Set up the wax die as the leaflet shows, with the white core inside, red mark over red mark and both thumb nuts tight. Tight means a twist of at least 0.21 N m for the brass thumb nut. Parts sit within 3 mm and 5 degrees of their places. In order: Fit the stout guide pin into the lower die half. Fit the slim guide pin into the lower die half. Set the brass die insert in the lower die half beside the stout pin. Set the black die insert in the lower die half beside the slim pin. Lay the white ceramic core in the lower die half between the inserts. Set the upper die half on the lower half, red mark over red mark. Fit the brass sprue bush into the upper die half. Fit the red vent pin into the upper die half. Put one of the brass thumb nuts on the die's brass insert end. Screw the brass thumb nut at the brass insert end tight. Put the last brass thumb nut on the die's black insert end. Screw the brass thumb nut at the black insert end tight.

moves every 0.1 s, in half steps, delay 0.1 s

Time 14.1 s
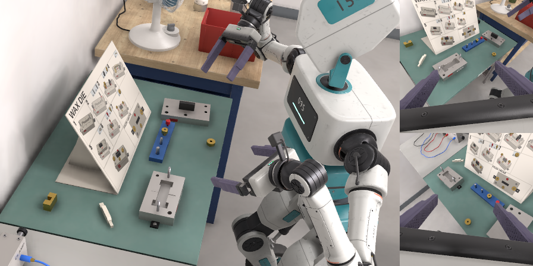C540 R540734593454565439447535577128e590749676 L548726480456558569571475566128e619747416

hold
R500496500 L500496500
R500482500e500482500 L500482500e500482500
R500466500e501466498 L500466500e502466501
R500454500e500454500 L500454500e500454500
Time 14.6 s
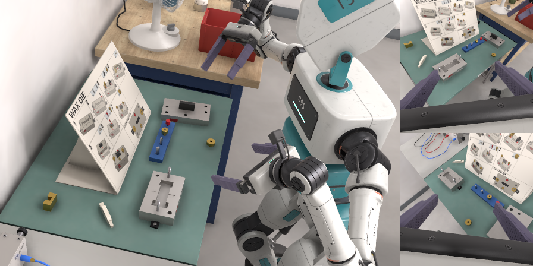C540 R540731593454565439447535577128e590748676 L548723480456558569571475566128e619746416

R500448500e498446503 L500448500e497450498
R500448500e498446503 L500448500e496450499
R500454500e499452502 L500454500e498454499
R500460500e500460500 L500460500e500460500
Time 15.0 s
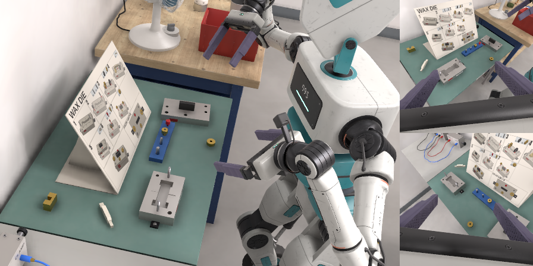C540 R540720593454565439447535577128e590736676 L548712480456558569571475566128e618735416

R500464500e501466498 L500462500e502464501
R500468500e502472494 L500468500e504466501
R500480500e502484494 L500482500e506478502
hold
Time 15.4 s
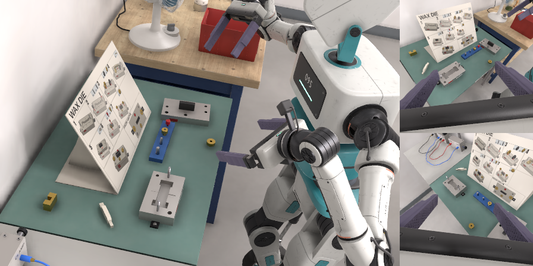C540 R540712593454565439447535577128e590728676 L548704480456558569571475566128e618726416

hold
hold
L500498500
hold
R500500500 B501500495
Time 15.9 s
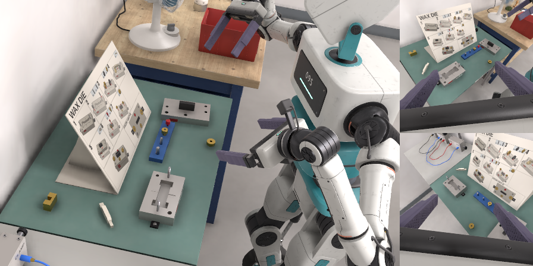C540 R540712593454565439447535577128e590728676 L548704480456558569571475566128e619726416

B503500482
B507500464
R500500503 L498500503 B510500449
B511499442
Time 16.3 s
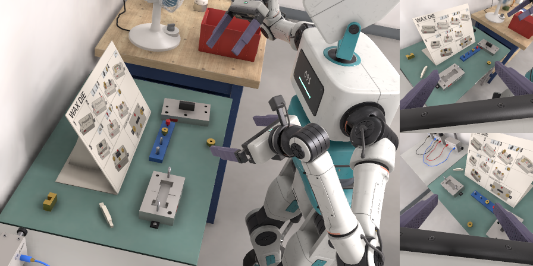C540 R541712598451565442451535580128e596728678 L543704485460558571575475562128e610726417

B510499441
B509499448
B507500461
B504500480
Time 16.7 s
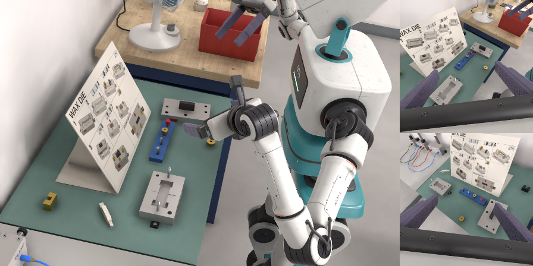C540 R546712613442565451465535587128e614728682 L529704502473558577584475548128e583725423

R500500497
R500500497 L502498497
hold
hold
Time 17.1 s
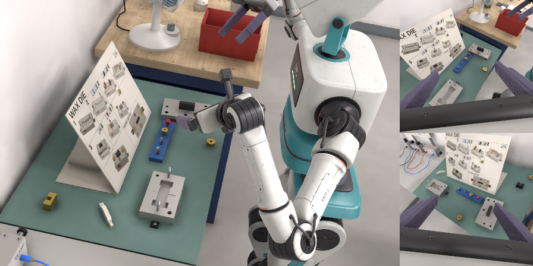C540 R547712616440565453468535588128e617728682 L526704505476558578586475545128e578725425

L498504503500500500460
L489528520498502503460
L482554539495504503460
L473572553493504505500
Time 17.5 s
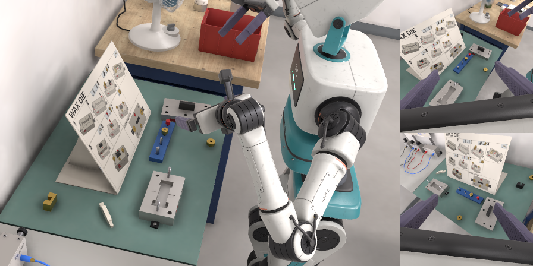C540 R547712615440565453468535588128e617728682 L525706506475558578586476545128e578727425

L469580558493504505460
L471582559493504505460
L471582559494504508461
L470582560494504508500
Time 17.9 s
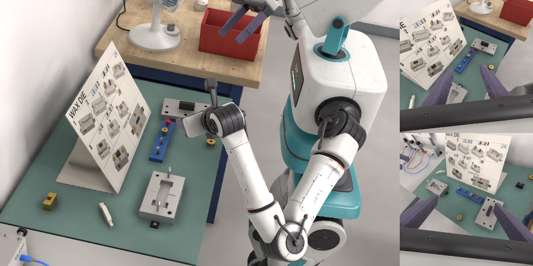C540 R547712616440565453469535588128e617728683 L519723519476561575588481543051e575734430

L470582560492504507500
L468582559492504507500e483542543
L469582558494504508500
L471580556494502508500
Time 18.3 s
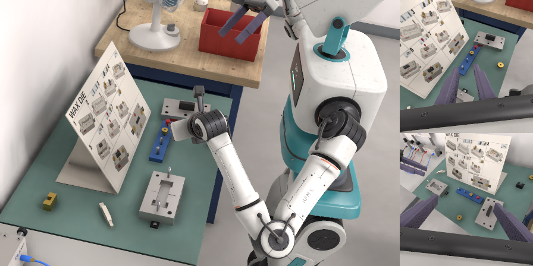C540 R547712616440565453469535588128e617728683 L513741532476564573591488540032e571742439

L472574552493502505500
L473568547493504505500
L475562544495504506500
L478558541495502506500
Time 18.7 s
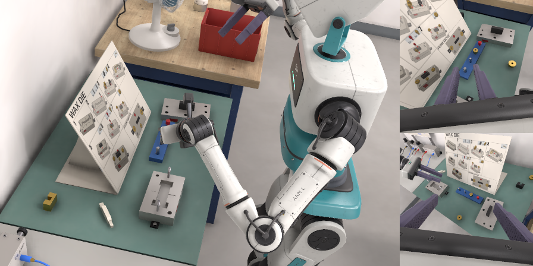C540 R547712616440565453469535588128e617728683 L507758544476566571593494537032e568749448

L479558539496502505500
L480554538496502505500
L484548533496502505500
L489528520
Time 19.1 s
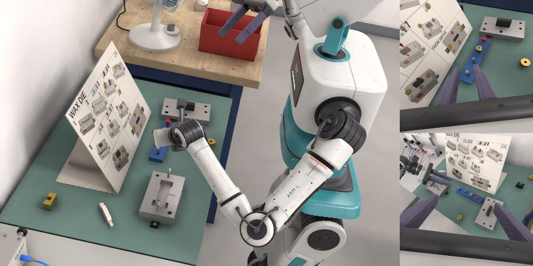C540 R547712616440565453469535588128e617728683 L502770552475568569594499535032e566753455

hold
hold
hold
hold
hold
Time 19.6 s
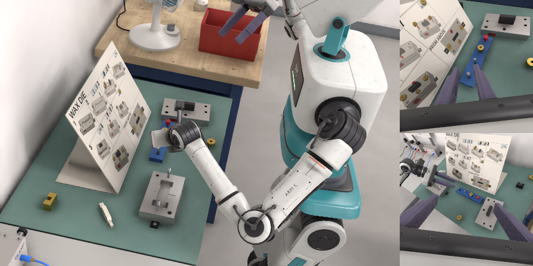C540 R547712616440565453468535588128e617728682 L501774555474568569594500535032e566754457

L499526504
L498550512
L496554517
L495546519
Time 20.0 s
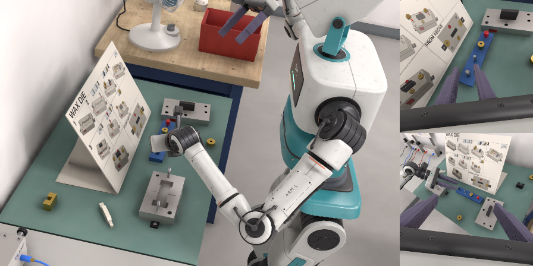C540 R547712616440565453468535588128e617728682 L500781557474568569594500535032e567756458

L495538516498498499500
L496526512
L497514507
hold
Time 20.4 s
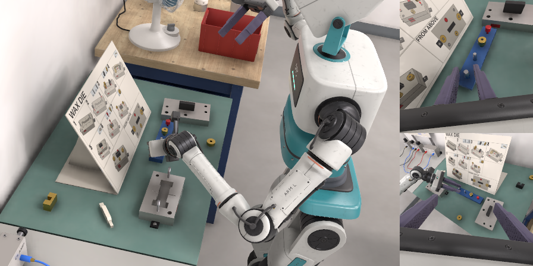C540 R547712616440565453468535588128e617728683 L499788560475569568593499536032e568758462

hold
L500498500500500500468
hold
hold
hold
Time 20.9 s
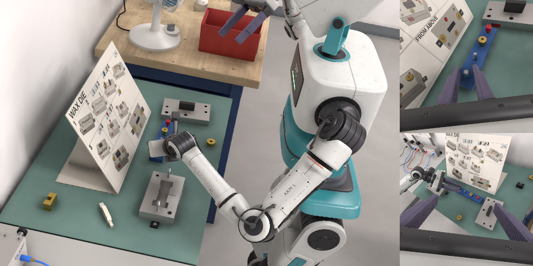C540 R547712616440565453468535588128e617728683 L499788560474569568593500536018e568758462

hold
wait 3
L500482497
L502462491500498500500e498496496
L505450471500494500500
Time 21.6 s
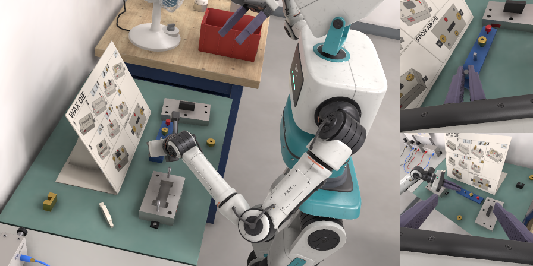C540 R547712616440565453468535588128e617728682 L499787560474569568593500536011e568758462

L510446446500488500500
L513440429500484500500
L514440422500484500500
L516448413500482500500
